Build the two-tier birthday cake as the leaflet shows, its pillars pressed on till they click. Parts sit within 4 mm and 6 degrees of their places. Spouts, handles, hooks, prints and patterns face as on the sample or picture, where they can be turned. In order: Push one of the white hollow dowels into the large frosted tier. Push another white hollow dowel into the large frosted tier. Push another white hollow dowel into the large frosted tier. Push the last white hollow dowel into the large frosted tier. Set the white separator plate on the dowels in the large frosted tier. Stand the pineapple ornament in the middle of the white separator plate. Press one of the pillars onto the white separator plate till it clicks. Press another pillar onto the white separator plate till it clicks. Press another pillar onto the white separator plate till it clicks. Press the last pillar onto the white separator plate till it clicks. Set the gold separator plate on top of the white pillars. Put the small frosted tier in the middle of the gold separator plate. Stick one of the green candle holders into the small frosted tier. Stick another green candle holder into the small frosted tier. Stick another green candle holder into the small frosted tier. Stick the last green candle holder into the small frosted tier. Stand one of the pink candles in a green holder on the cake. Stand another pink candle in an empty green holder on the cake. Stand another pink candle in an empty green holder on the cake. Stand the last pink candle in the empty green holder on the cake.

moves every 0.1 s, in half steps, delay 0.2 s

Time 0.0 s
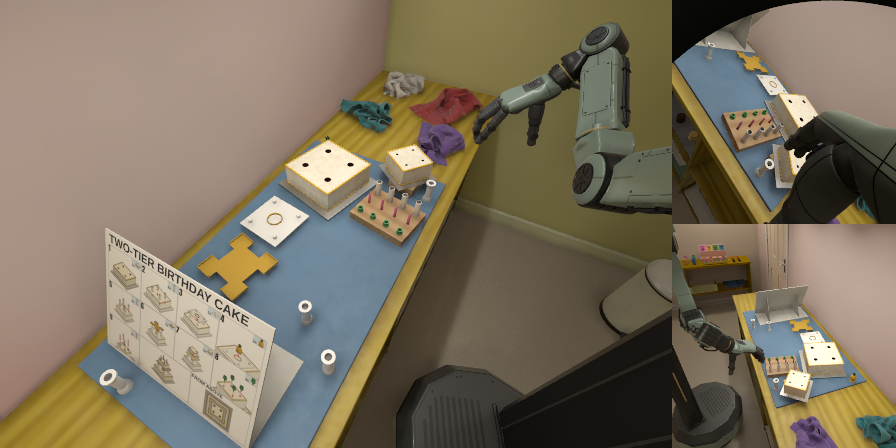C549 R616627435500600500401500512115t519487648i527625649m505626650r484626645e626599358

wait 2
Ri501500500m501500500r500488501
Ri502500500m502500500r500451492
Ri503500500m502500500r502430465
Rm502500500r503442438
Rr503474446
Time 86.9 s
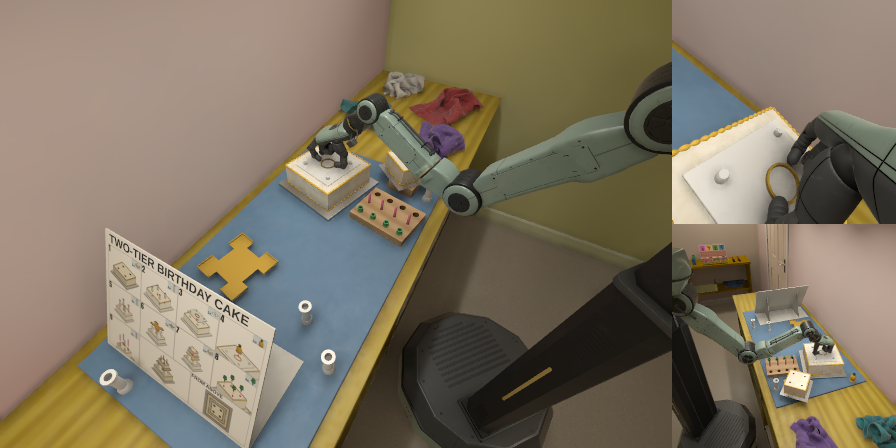C549 R495672466496600501411496546030t522523629i521591632m508554576r487551568e588647404

R502500499t500497502
R502498499
R500490500t500497501
R500480500
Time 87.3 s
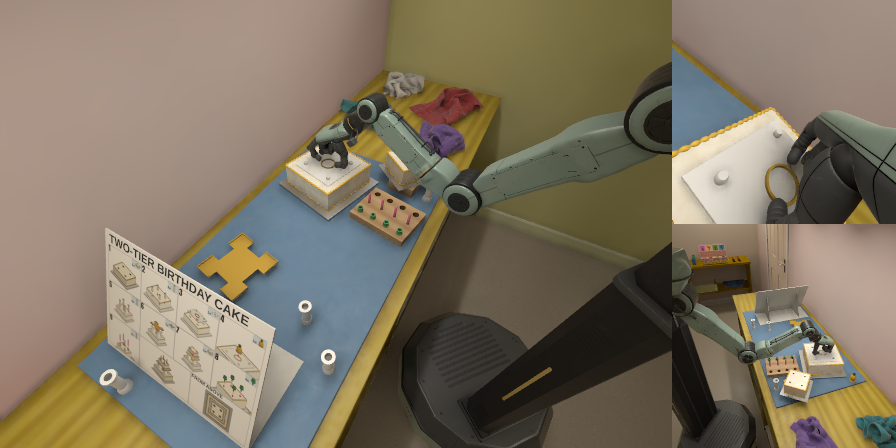C549 R495672466496600501411496546031t522522630i522591631m508554576r487551568e588647404

R500466500t500500499m500499504r500499503
R500456500t500502499m500499508r500499506
R500454500t500502499i500499500m500498509r500497508
R500462500m500500508r500499507
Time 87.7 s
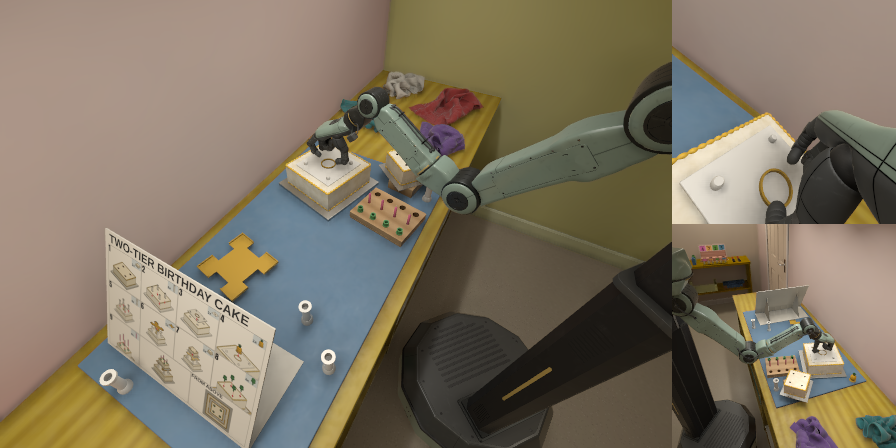C549 R495667466495600501411495546033t522520631i522591631m508553578r487550569e587646405

R500472500t500501499m500501505r500500505
R500482500m500501503r500500503
R500492500m500500502r500500502
hold
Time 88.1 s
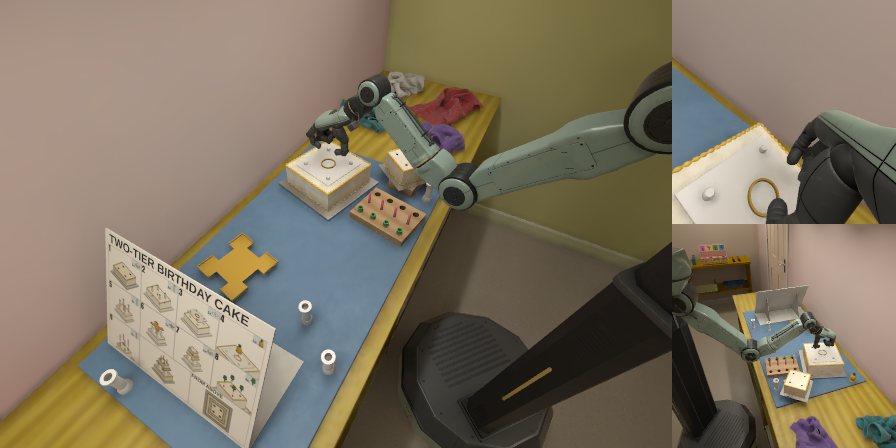C549 R495659466495600501411495546030t522522630i522590631m508552588r487549578e585644406

hold
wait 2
Rt500498504i500504506m500500505
Rt501489514i502515515m499506526
Rt501476518i504526517m498534551
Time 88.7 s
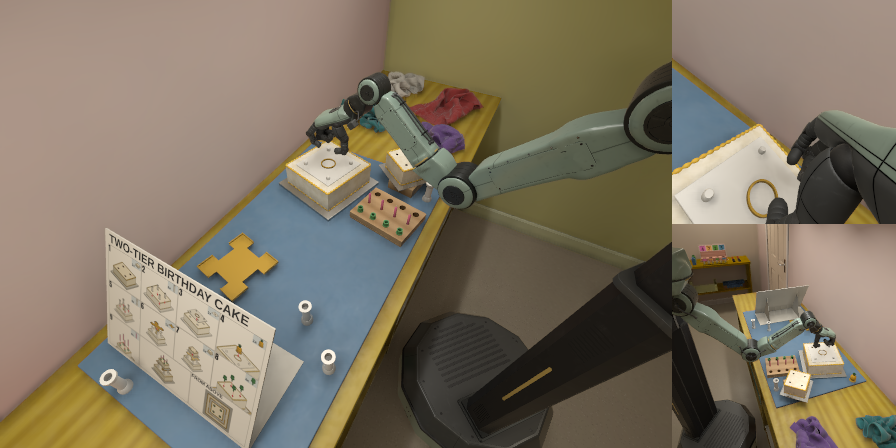C549 R495658466496600501411496546030t522522630i522591632m508552590r487548579e584644407

Rt498471513i505524510m497563551
Rt499477504i507516502m500558531
Rt498489499m503538507
Rt499496499i503504500m503517500
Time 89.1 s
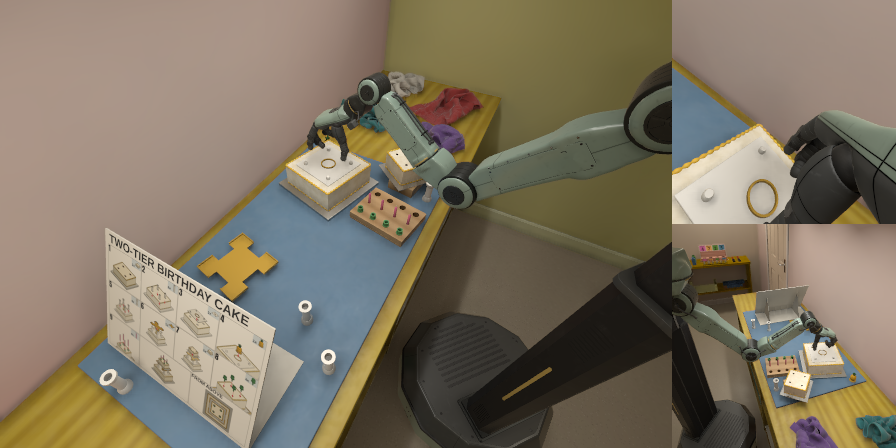C549 R495658466496600501411496546096t521494649i526620650m505599648r487548579e584644407

hold
Rt499504501i501497501m501500500
R500496511497502499500t500508501i500493501m500494499
R501492527497506499500t500511501i500491500m500491499
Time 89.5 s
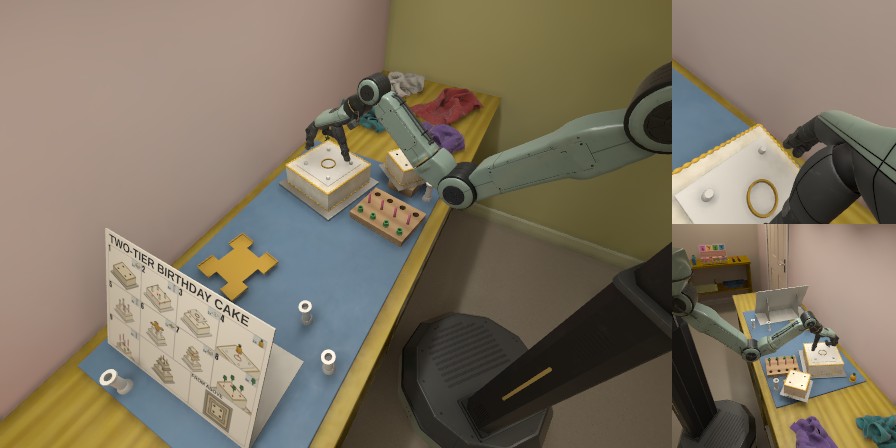C549 R495658466496600501411496546115t520487648i530625649m508625650r487548579e584644407

R501490549498510501500t500511500i500492499m500490500
R501490568499512503500t499511500m500490500
R503492584499514503500t500510500i500495499m500489500
R507496593501518502500t500510500i500493500m500489500
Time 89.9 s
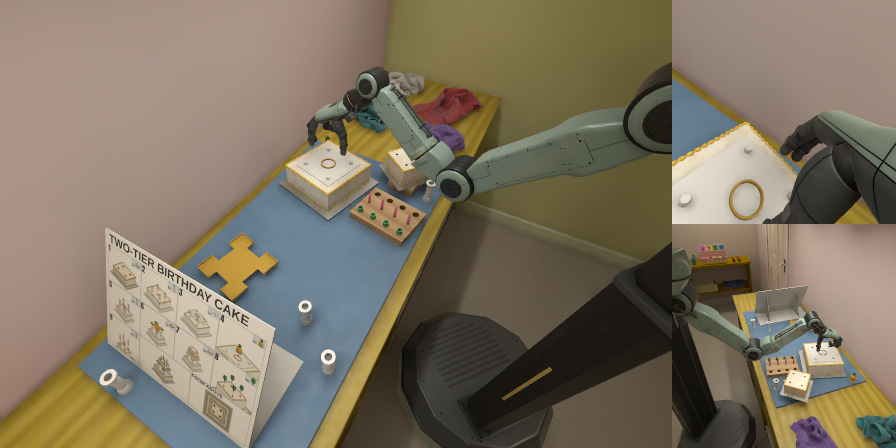C549 R495657473496600499414497551093t520501649i530612650m508614650r487548579e583641410

R507504595503520503500t500511500i500491500m500489500
R505512596504520505500t500510500i500490500m500489500
R505520594507520506500t500509500i500489500m500489500
R503530590511522507500t500502500i500489500m500495500
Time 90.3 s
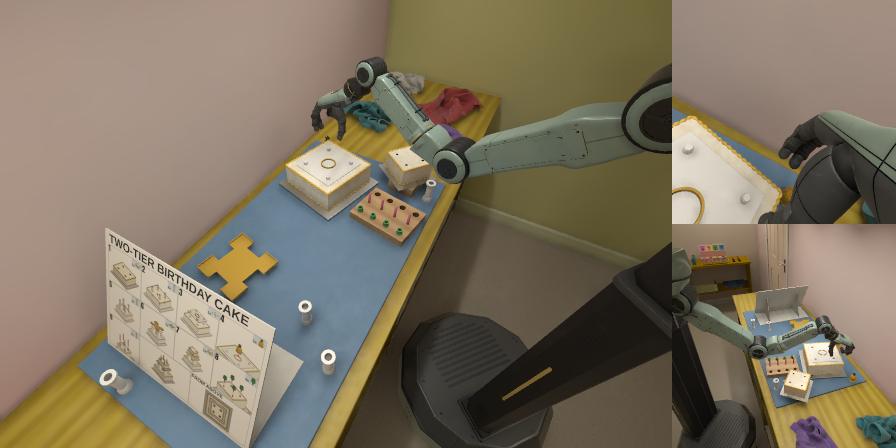C549 R496657494494600500422495562068t519514649i530603650m508599650r487549579e581633419

R499542579513524506500t500501500i500495500m500496500
R492550565513524506500t500502500i500496500
R491550544510520505500t500503500
R490540525510516503500i500497500m500498500
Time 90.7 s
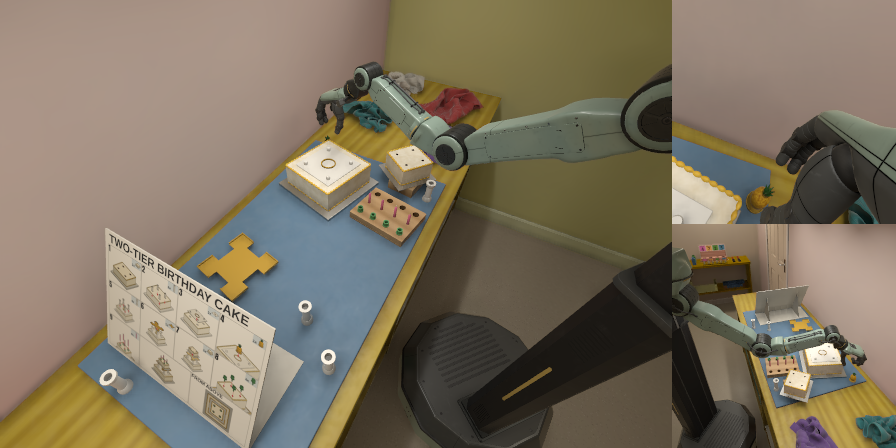C549 R496663511491599506432489572054t520519649i530592650m508592650r487549579e581627426

R491528510507512502500t500500499i500499500m500500501
R492520503505506502500t500501500m500501500
R496510499m500501500
R497504499
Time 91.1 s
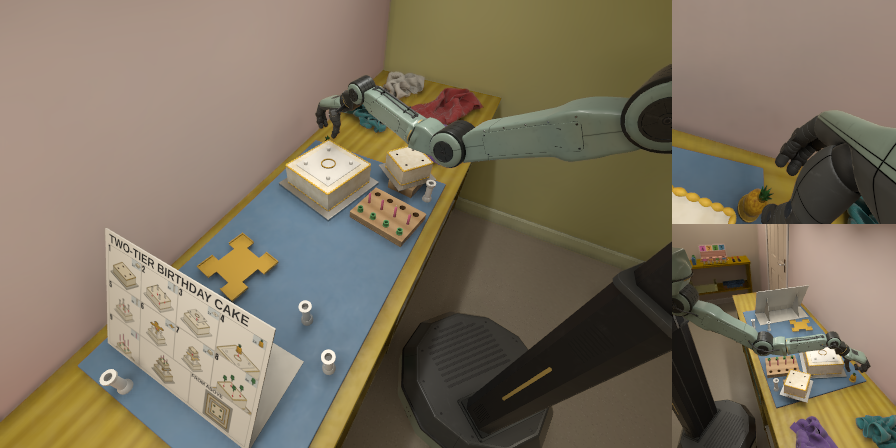C549 R494672518490599513442484580049t520521648i530589650m508590650r487549579e579625426

Rm500499500
R500500500
R500500500500502500500
R500510500
R502522499
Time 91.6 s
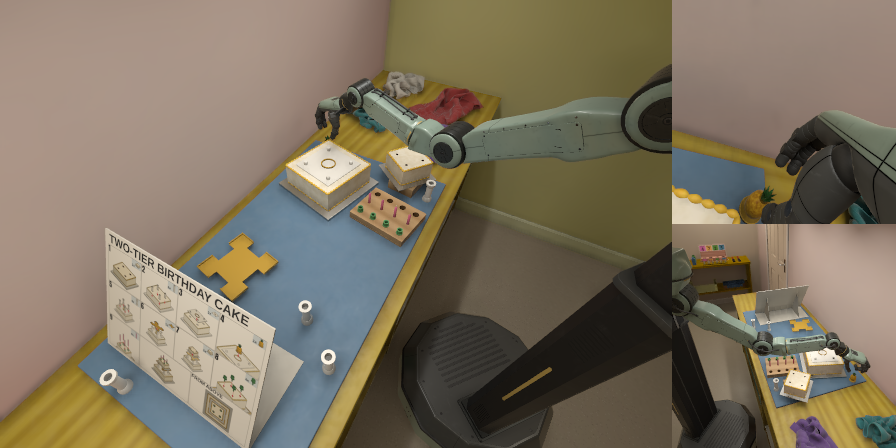C549 R493673519489598514442482580048t520522649i530589650m508590650r487549579e579626426

R502534499502500499500
R500542500
R499544498
R500542500
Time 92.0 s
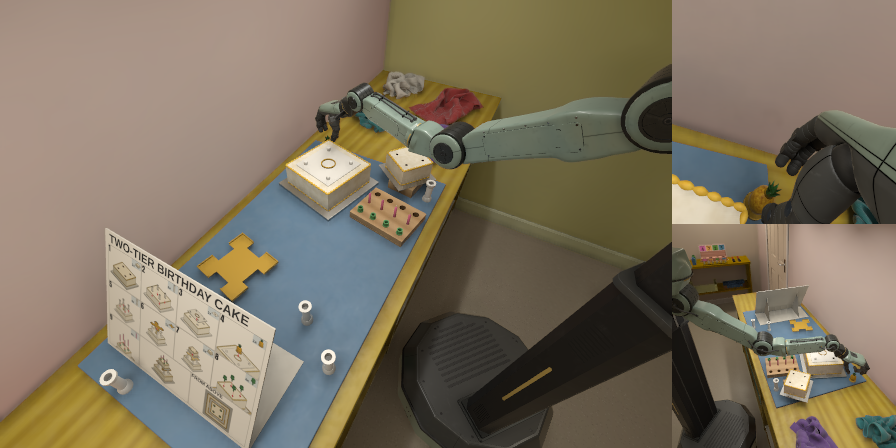C549 R494678519490598514443482580048t520522649i530589650m508589650r487549579e579626425

R500534500
R500520500
R502510499
hold
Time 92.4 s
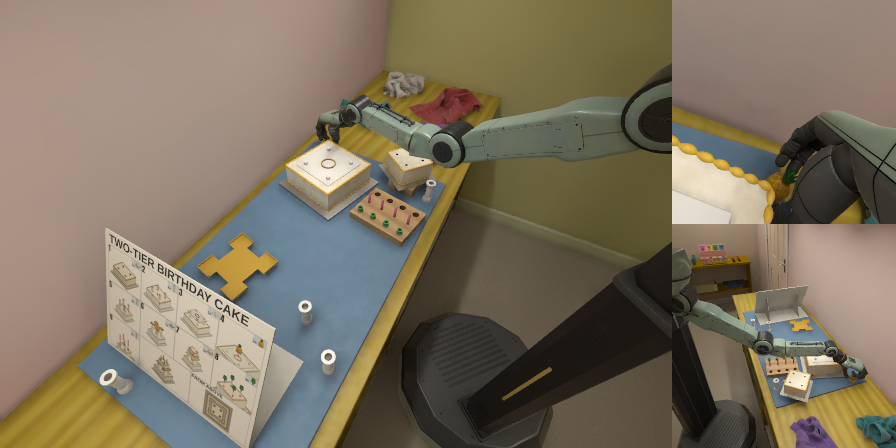C549 R493687518490598515443482580048t520522649i530589650m508589650r487549579e578625426

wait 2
Rt500501500i500499500m500499500
Rt500505500i500495500m500496500
Rt500505500m500495500
Rt500505500i500494500m500495500
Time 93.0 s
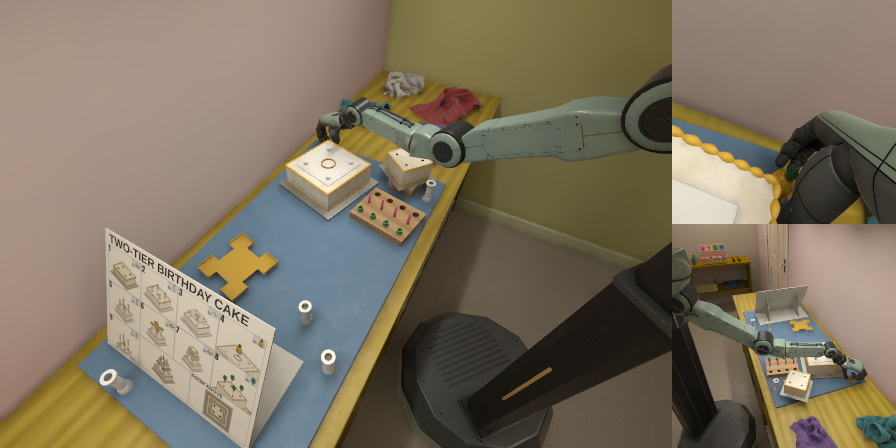C549 R493688518490598515443482580048t520522649i530589650m508589650r487549579e578625426

Rt500505500i501494500m500495500
Rt500505500i501494500m500495500
Rt500505500i500494500m500495500
Rt500505500i500494500m500495500
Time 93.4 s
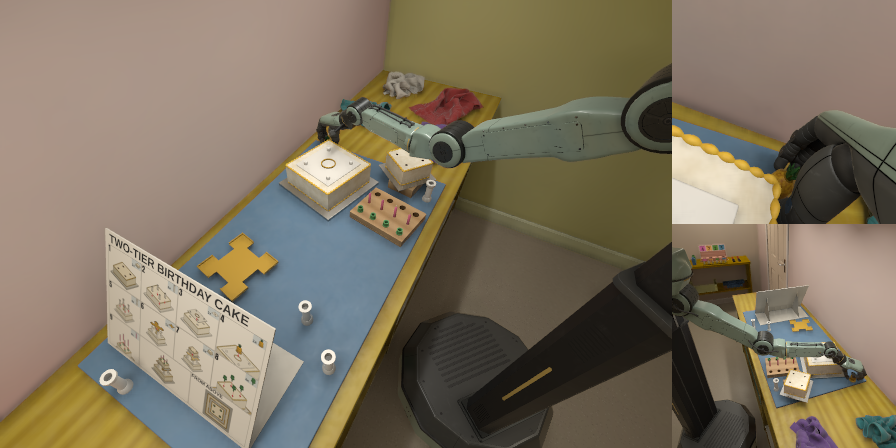C549 R493688518490598515443482580035t520528649i531582650m508583650r487549579e578625426

Rt499500500i500499500m500495500
Rt500503499i499497499m500499499
Rt500508498i499496499m500499499r500500499
Rt501511498i499495499m500498499r500500496
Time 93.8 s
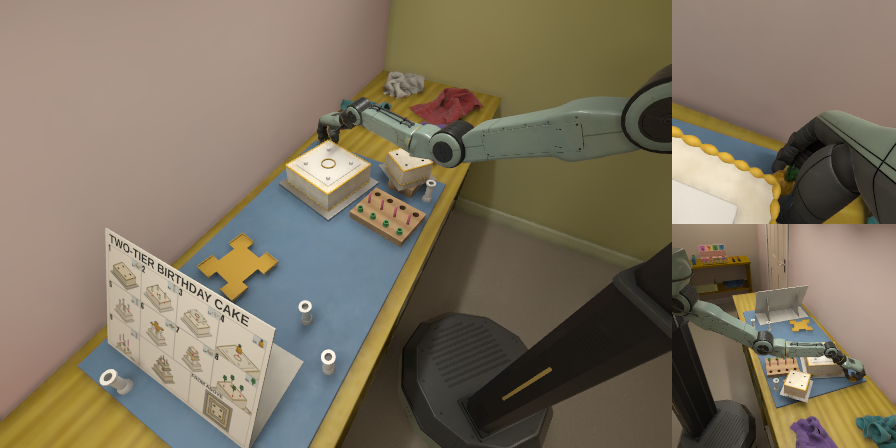C549 R493688518490598515443482580028t520530649i531578651m508577650r487549579e578625426

Rt501509498m500497499
R500490500r500500496
R500474500i499494498r500500497
R506458498502498499500r500500497
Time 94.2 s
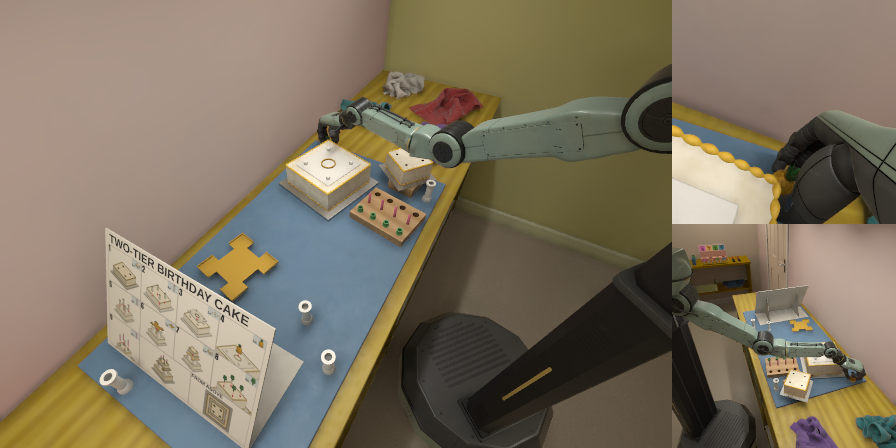C549 R494688518490598515443482580027t520532649i531578651m508578650r487549576e578625426

R515448495504496501500r500501497
R519438487505494502500t501509498r500501497
R516432475504494501500t501511498m500496499r500501497
R513430465506494500500i499494498r500501497
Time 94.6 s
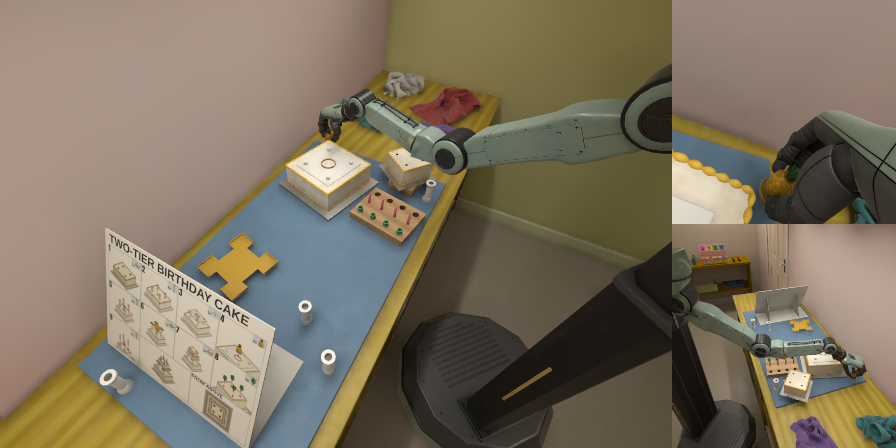C549 R496678518489598517441480579026t520532649i531577650m508578650r487549572e580629424

R509432448506492500500
R508436433504492501500m500496498r500501498
R506444419r500501499
R504456405500496500500
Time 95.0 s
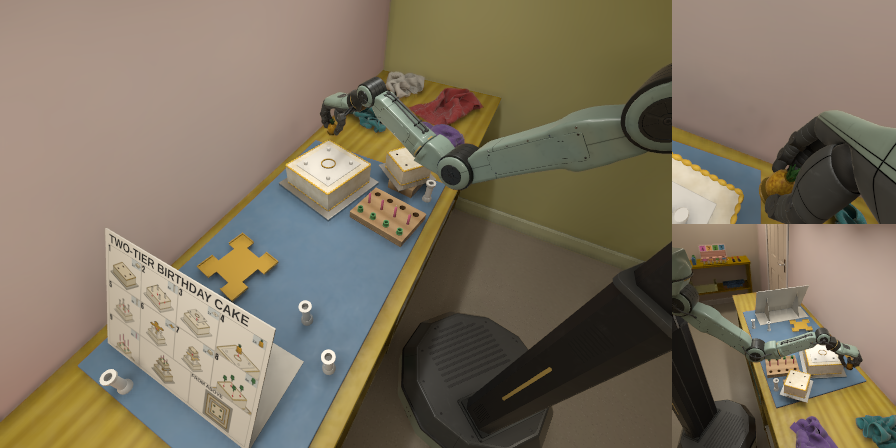C549 R498663508487597521437475574026t520532649i531577650m508578650r487550568e585637418

R501474397497496499500
R498492394
R494506398493498498500
R490516403490500497500
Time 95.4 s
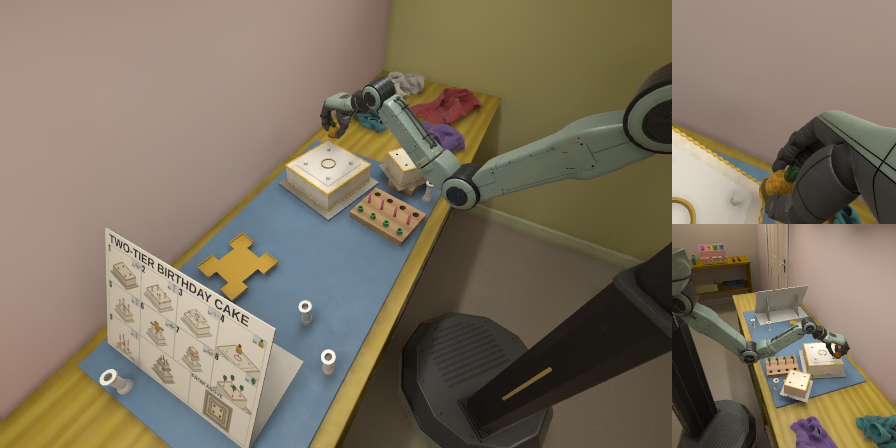C549 R499655488486597521436475572026t520532649i531577650m508577649r487551567e587645407

R485520425490502497500
R482522445492502496500
R484516468493500498500
R489508483495500498500
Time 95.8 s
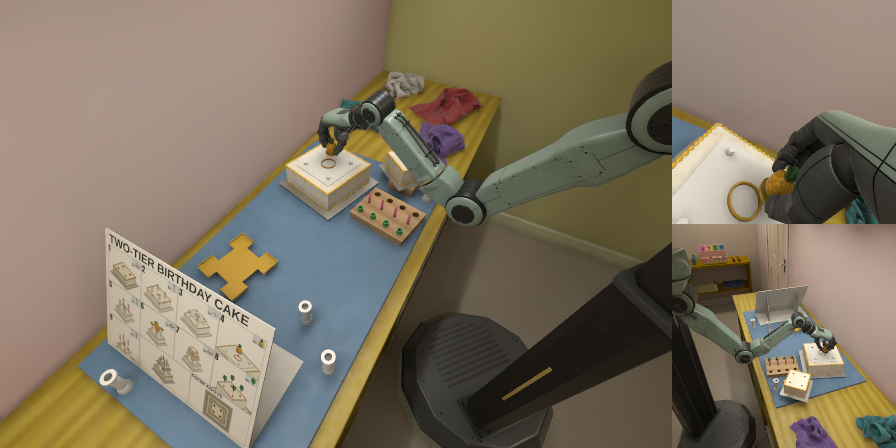C549 R497658469487598517436479574026t520532649i531577650m508577649r487551567e589651397

R495502491
hold
R500500500
hold
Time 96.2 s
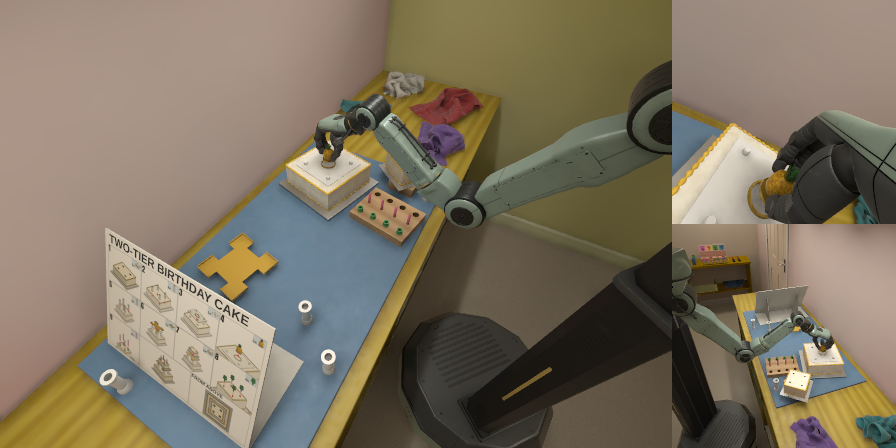C549 R495660465489598514436482575026t520532649i531577650m508577649r487551567e587651396

hold
R498508501498500501500
R499518503496500499500
R499520503
R498514501
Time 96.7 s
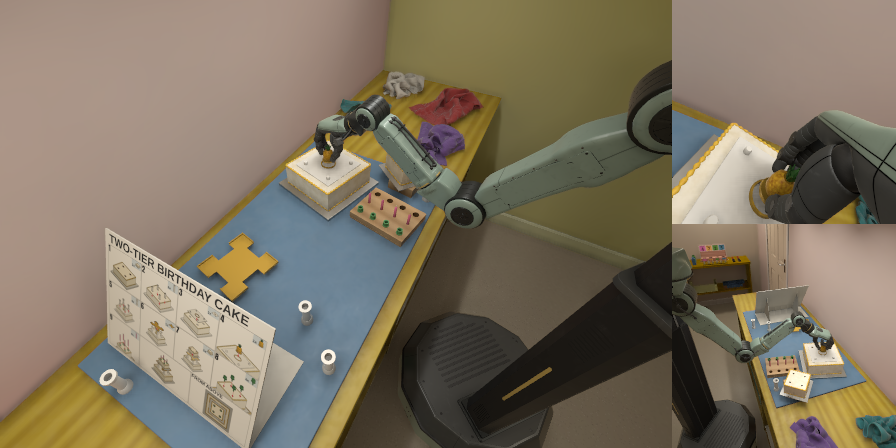C549 R495661465489598513436483575026t520532649i531577650m508577649r487551567e588651396

R500512500
R502508499
R502504499
hold
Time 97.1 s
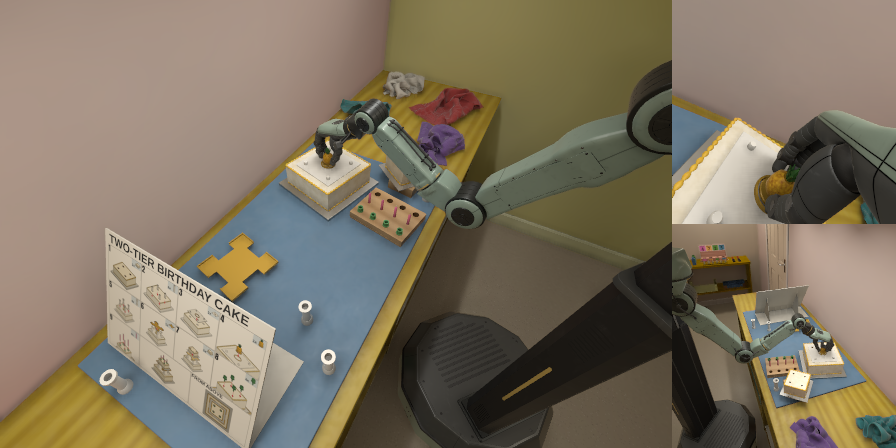C549 R495665465489599512436484575026t520532649i531577650m508577649r487551567e588651396

hold
Rt500506499i500497500m500498500
Rt500501500i500499500m500499500
R500502500t500499500i500501500m500501500
hold
Rt500499500i500501500m500501500
Rt500499500i500501500m500501500
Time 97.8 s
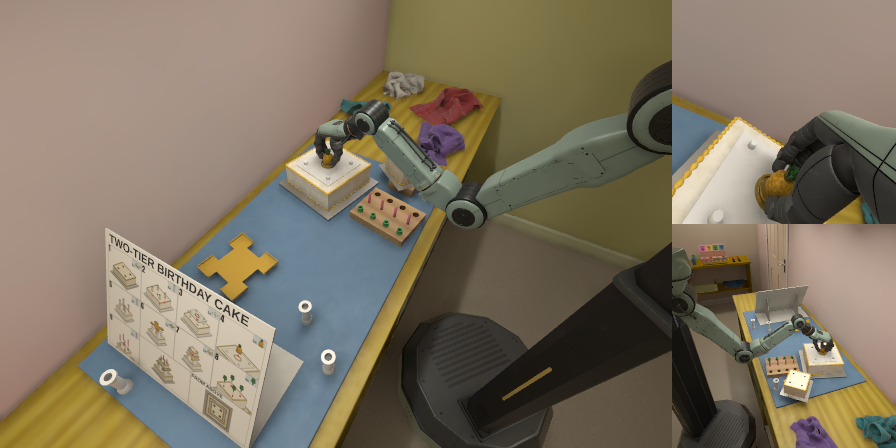C549 R495665465489599512436484575029t520531649i531579650m508578650r487551567e588651396

R500500500t500495500i500505500m500505500
Rt500493500i500508500m500508500r500498505
Rt500493500i500509500m500509500r500497508
Rr500498509
Rr500499506
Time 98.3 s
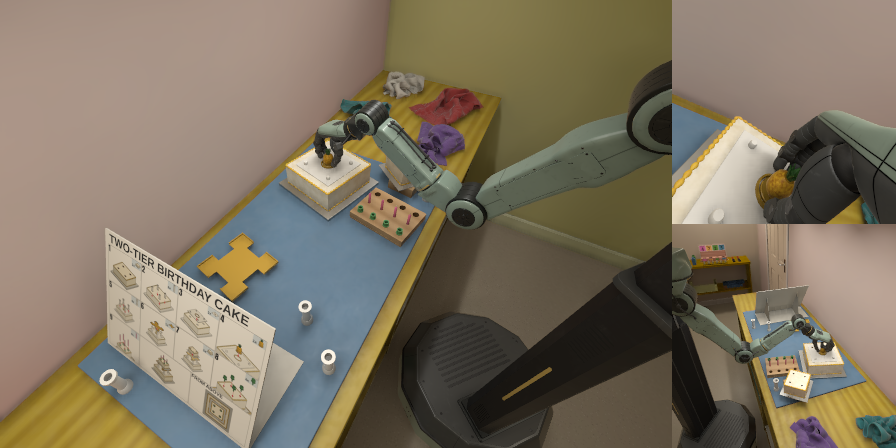C549 R495665465489599512436484575038t519526649i531584650m508584650r487551569e588651396

Rr500500504
hold
hold
R500492500r500500501
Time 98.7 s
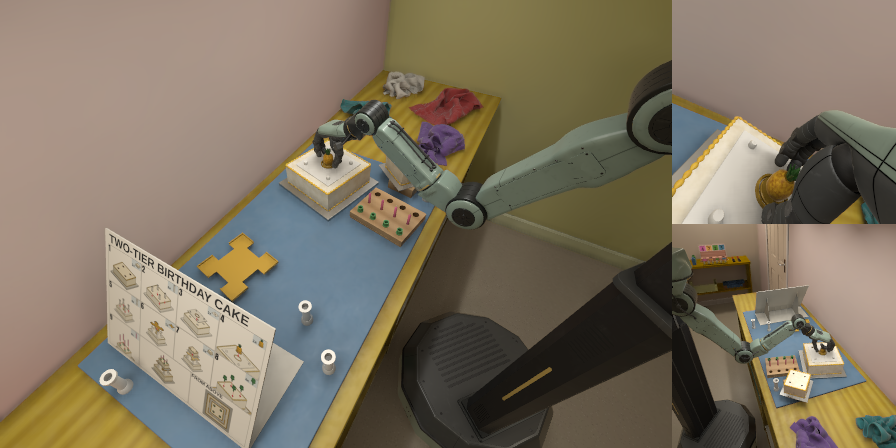C549 R495665465489599512436484575048t519522649i531590650m508589650r487548579e588651396

R500474500
R500456500
R500444500
R499440498499498498500
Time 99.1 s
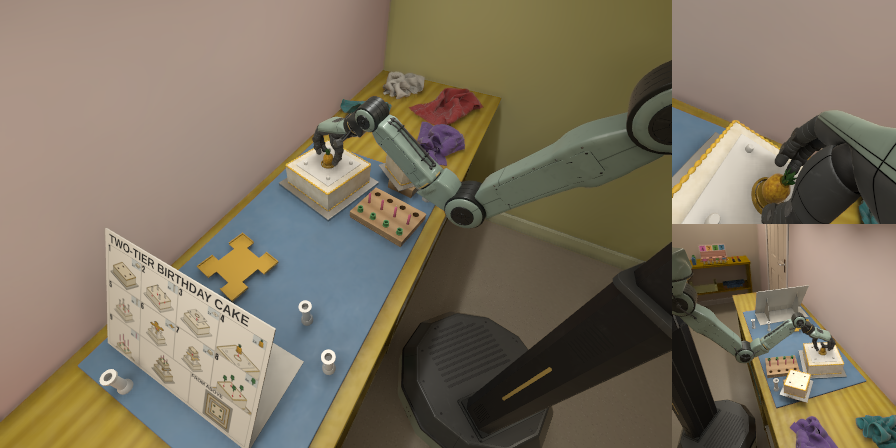C549 R495661465489599512436484575048t519522649i531590650m508589650r487548580e588651396

R500448494499494498500
R498458477497490499500
R497466450497486497500
R492472426499484496500
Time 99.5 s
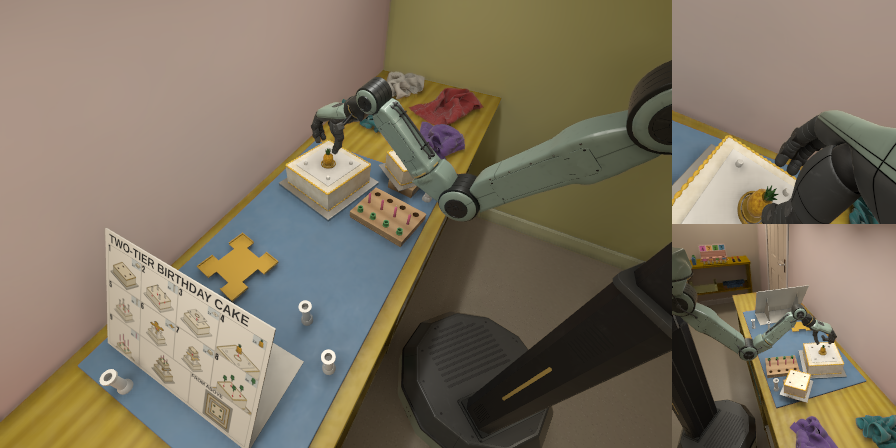C549 R495649464489599511433484573048t519522649i531590650m508589650r487548580e584647399

R490482408499484496500
R490492397499484496500
R491498395499486496500
R489502395497488497500
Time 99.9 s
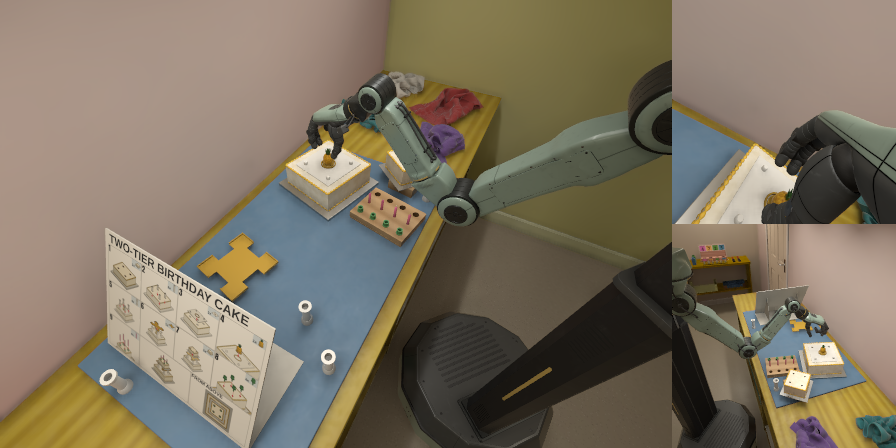C549 R493644446490599509425486565048t519522649i531590650m508590650r487548580e582647395

R489504395497488499500
R489508395497488499500
R489510395497488497500
R490512397497490497500
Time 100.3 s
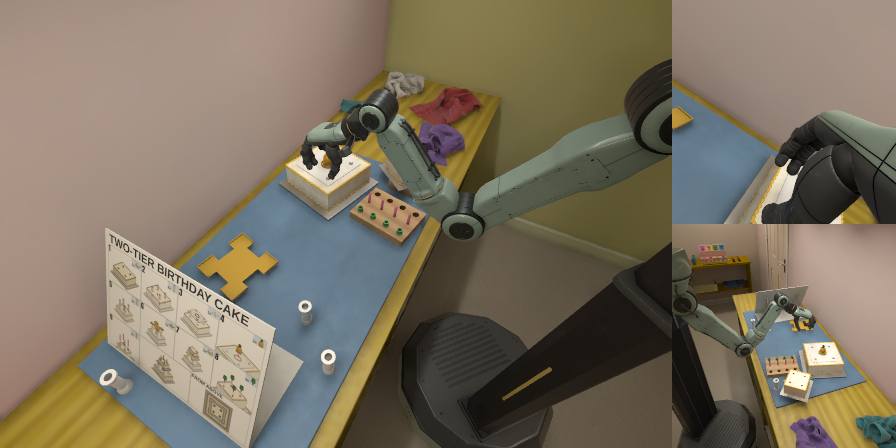C549 R491645423491599508419488557048t519522649i531590650m508590650r487548580e582650385

R490516397497490499500
R490516397499490498500
R490518397499490498500
R490520397497488499500
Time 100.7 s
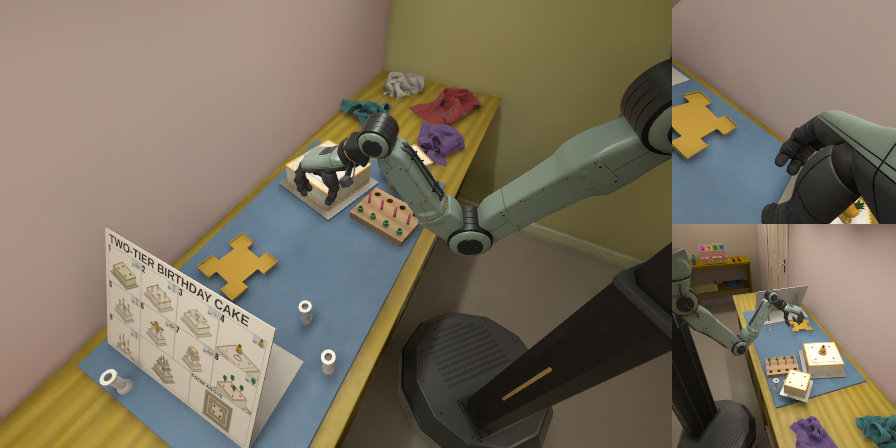C549 R489648400492599506414490551048t519522649i531590650m508590650r487548580e583653375

R491524399497488499500
R491526399497490497500
R491528399497490497500
R491530399499488498500
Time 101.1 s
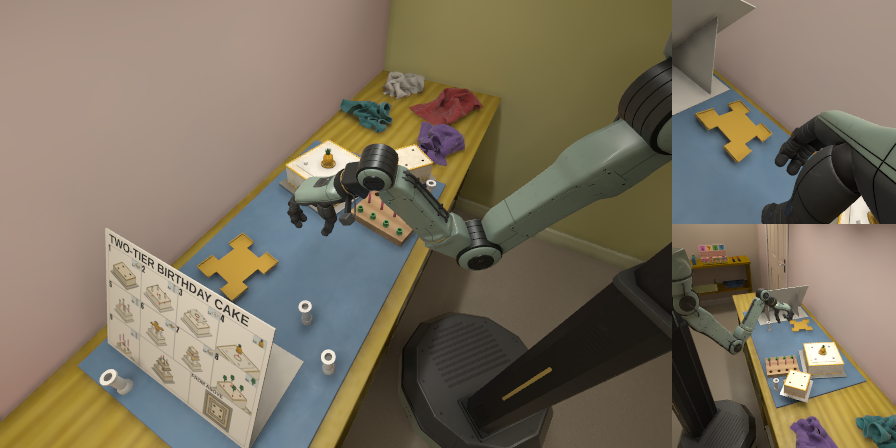C549 R487652377493600505410491544048t519522649i531590650m508590650r487548580e585655366

R492534403499486498500
R491538405497486499500
R491542412497486499500
R491542424497488499500
